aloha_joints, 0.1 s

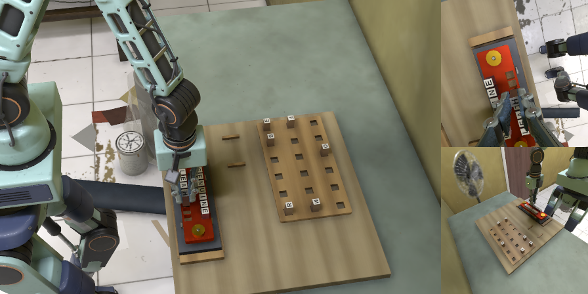R joints -9 23 -28 135 24 26 51, 351 -95 102, 1 -1 -100, -100 1 -1, 14. Torso joints 408. Base. Camera 324 -823 1162, 9 62 -78, 99 -15 0
[-0.160, 0.404, -0.487, 2.362, 0.427, 0.446, 0.896, 0.10, 0.408, 0.000, 0.000, 0.000]

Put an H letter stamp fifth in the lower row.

[-0.134, 0.426, -0.460, 2.364, 0.454, 0.421, 0.870, 0.00, 0.408, 0.000, 0.000, 0.000]
